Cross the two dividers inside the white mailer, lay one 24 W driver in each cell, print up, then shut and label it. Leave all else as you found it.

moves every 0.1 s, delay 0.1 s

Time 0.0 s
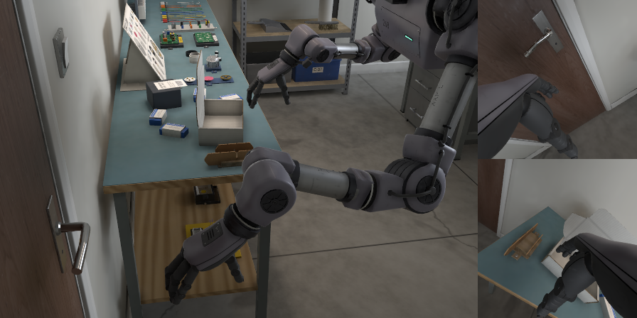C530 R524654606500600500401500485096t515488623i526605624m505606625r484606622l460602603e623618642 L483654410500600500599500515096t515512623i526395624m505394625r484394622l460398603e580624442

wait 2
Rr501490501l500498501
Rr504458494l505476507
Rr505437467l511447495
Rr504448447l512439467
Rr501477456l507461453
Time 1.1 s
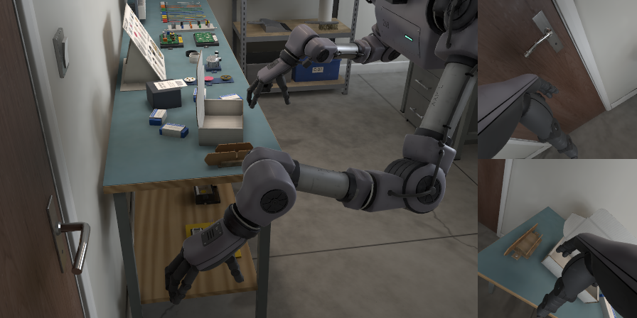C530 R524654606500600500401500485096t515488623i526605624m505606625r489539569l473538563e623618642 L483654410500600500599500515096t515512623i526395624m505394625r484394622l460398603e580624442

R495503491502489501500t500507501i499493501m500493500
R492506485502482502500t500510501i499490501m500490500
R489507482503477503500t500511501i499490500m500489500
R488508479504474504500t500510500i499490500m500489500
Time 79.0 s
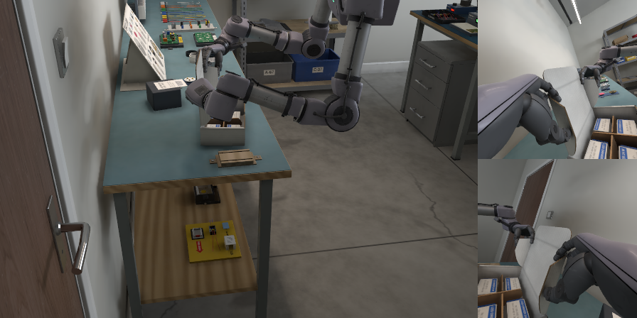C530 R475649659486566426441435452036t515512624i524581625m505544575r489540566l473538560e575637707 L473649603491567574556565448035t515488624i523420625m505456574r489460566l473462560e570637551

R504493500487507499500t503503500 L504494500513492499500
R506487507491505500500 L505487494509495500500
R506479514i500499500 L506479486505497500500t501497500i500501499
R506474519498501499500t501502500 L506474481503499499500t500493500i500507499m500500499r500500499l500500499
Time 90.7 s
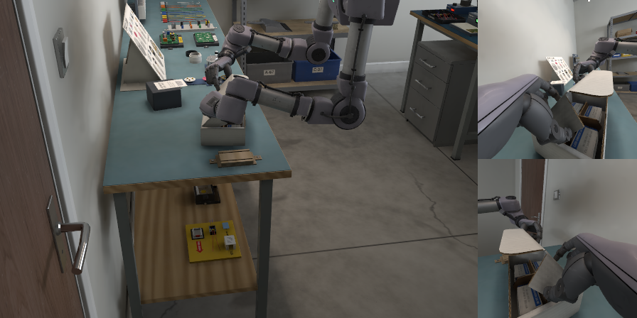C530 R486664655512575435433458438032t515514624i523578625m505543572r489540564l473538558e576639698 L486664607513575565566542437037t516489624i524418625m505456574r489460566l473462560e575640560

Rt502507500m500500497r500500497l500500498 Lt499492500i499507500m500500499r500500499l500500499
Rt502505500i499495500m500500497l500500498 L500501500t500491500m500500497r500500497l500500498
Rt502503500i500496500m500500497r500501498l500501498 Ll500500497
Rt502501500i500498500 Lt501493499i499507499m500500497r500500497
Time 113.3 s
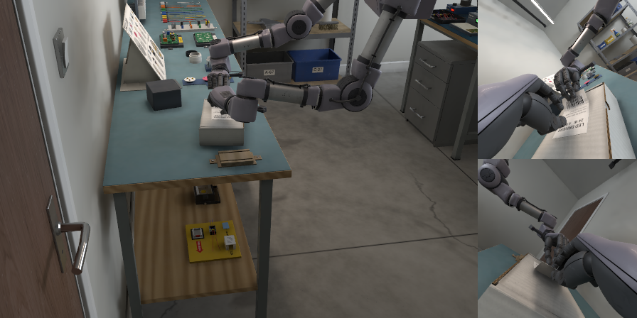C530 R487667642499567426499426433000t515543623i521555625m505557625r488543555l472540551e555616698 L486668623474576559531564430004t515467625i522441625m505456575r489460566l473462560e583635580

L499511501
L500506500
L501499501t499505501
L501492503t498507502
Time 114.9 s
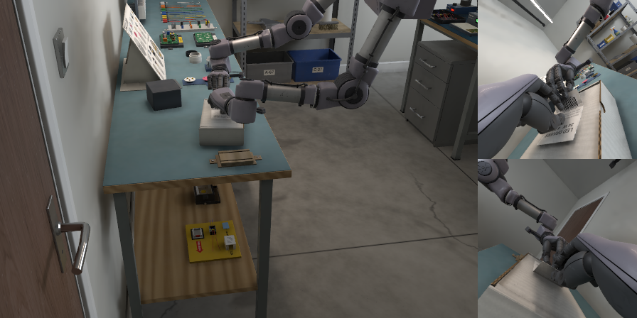C530 R487667642499567426499426433000t514542623i521554625m505556625r488543555l472540551e555616697 L485670630473576559531564430000t515461623i522441625m505456575r489460566l473462560e582635586

Rt500499500i500501500m500501500 L501505501t499512503
L501506501t499513503
Rt500499499i500502500m500502500 L501507501t499514503
Rm500502500 Lt499515504
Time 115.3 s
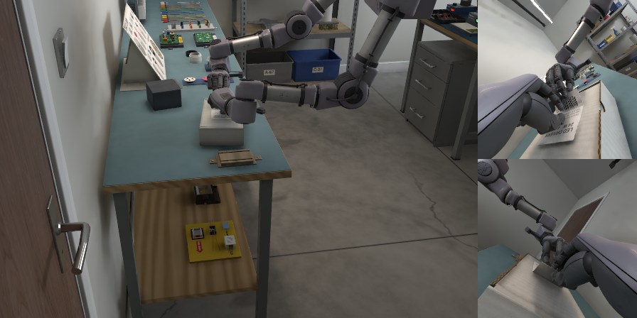C530 R486667642499567426499426433001t514540624i521555625m505557625r488543555l472540551e555616697 L485670629473576559531565430000t516460622i522441625m505456575r489460566l473462560e582635585

R500500502t500498500i500503500m500504500 Lt499517504
R500499504t500497500m500503500 Lt498519504
R500498505m500501500 Lt498520504
R501498507t499499499m500499500 Lt497522504
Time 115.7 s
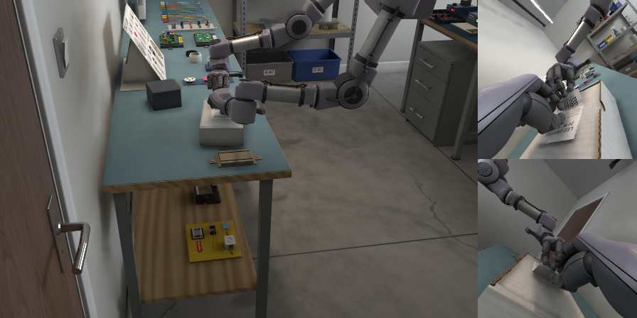C530 R486667642499567426499426433010t514535624i521558625m505560625r488543555l472540551e555616698 L485670629473576559531565430000t516460622i522441625m505456575r489460566l473462560e582635585

R500497510t500502499 Lt497523504
R500496513t500504498 Lt497524504
R500494515t500506498 Lt496526505
R500494514t500507498 Lt496527505
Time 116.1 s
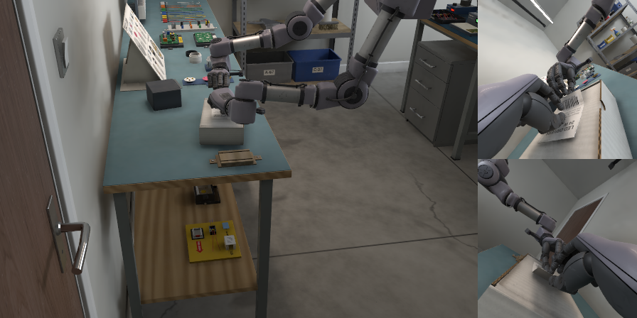C530 R487666645499567426499426433012t514532624i521558625m505559624r488543555l472540551e556618699 L485670630473576559531565431000t517460622i522441625m505456575r489460566l473462560e582635586

R499494513t501508498 Lt495528504
Rt501509497 Lt494530503
Rt501510497 Lt493531503
Rt501503499i500501500r500499502l500499502 Lt493532503
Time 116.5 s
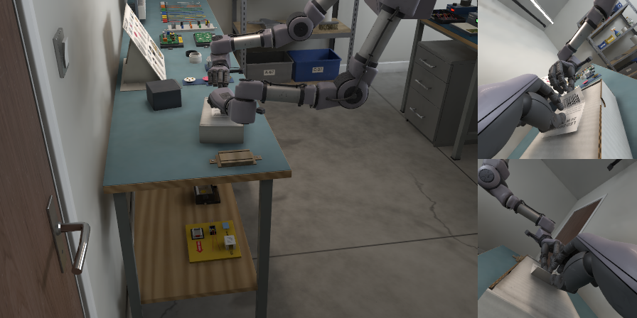C530 R486664649499567426499426433004t514540622i521558625m505559624r488543555l472540551e557618701 L485670631473576560531565431000t517462623i522441625m505456575r489460566l473462560e582635586

R502501499t501495502m500501501r500499505l500499504 Lt493532503
Rt501493502i500502501r500499505l500499504
Rt500494502r500499505l500499505 L502509498t492533502
Rr500499505l500499504 L502511498t492534502
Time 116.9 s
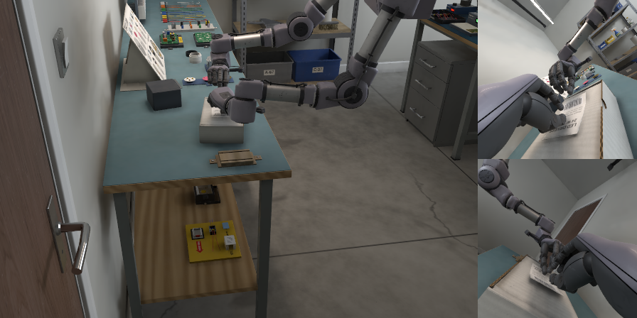C530 R486665649499567426499426433010t515535624i522560625m505560625r488541561l473539556e557619701 L485670631473576560531565431000t517463624i522441625m505456575r489460566l473462560e582635586

R501500500r500499505l500499504 L502513498
R501499505 Lt491535502
R501497510
R501495514 Lt491536502
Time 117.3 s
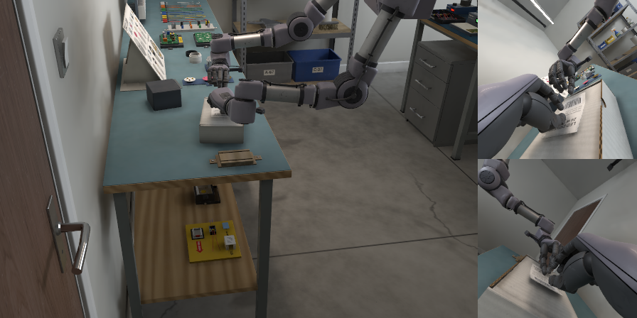C530 R486664651499567426499426433012t515533625i522561626m505560625r489540566l473538559e558619702 L485670630473576560531565431000t517461623i522441625m505456575r489460566l473462560e582635586

R501494513
R501495509 Lt491535502
hold
hold
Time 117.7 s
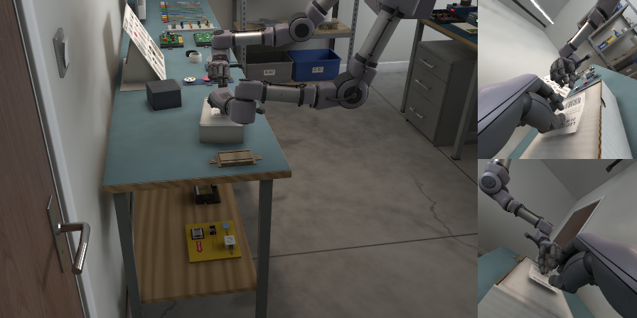C530 R487662654499567426499426433012t515533625i522561626m505560625r489540566l473538560e559620704 L485670630474576560531565431000t516461623i522441625m505456575r489460566l473462560e582635586

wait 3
Lt491536502
R501501499
Lt491537503
Lt491537503
hold
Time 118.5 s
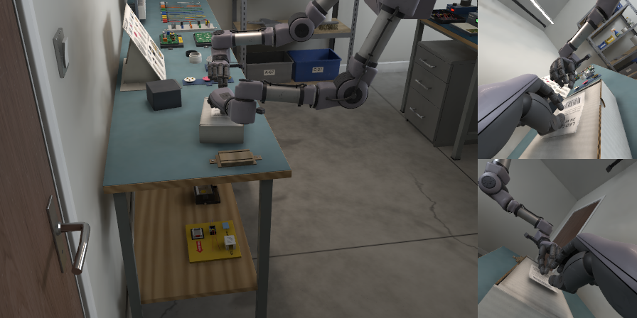C530 R487662654499567426499426433012t515533625i522561626m505560625r489540566l473538560e559620704 L485670631474576560531565431000t516462622i522441625m505456575r489460566l473462560e582635586

Lt491538502
L502508497
L502502497
R501496505 L502498497
R501489514 L502495497
R501483522 L502494505t494529501
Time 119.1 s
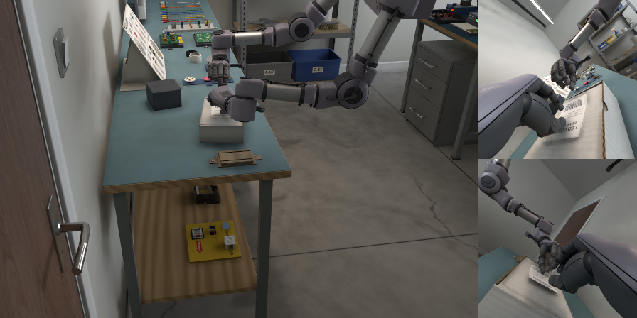C530 R487661656499567426499426433012t515533625i522561626m505560625r489540566l473538560e560621706 L485668631473576559531565431009t513472624i522441625m505456575r489460566l473462560e583635586

R501479524 L502493519499501500500t496523501
R501479519 L502494527t499515500
R501482514 L502497528t503505501
R501489509 L502501525t505498501
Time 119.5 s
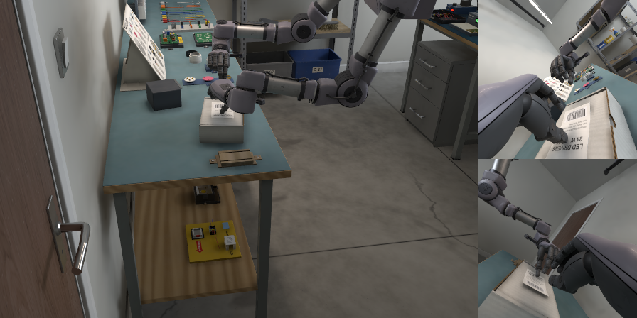C530 R487653664499567426499426433012t515533625i522561626m505560625r489540566l473538560e563623711 L485664637474577558530564429030t507493626i522441625m505456575r489460566l473462560e583636593

L501503519t505493501
L500507513t504489501
L500512508t504487500
R501500500 L500515504t503487499
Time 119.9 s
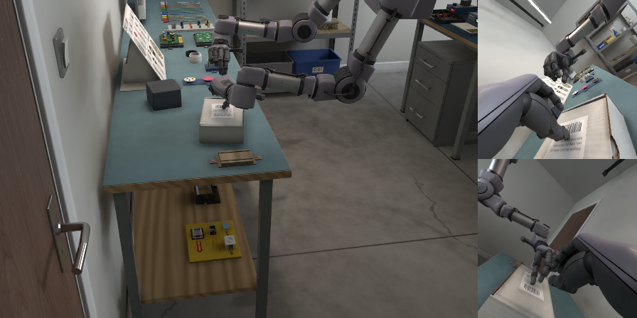C530 R487651665499567426499426433012t515533625i522561626m505560625r489540566l473538560e563623712 L486665644474577559530564430022t512485627i522441625m505456575r489460566l473462560e583635598

L500518505t503486498
L500514505t502492498
L501509501t501497499
L501502499
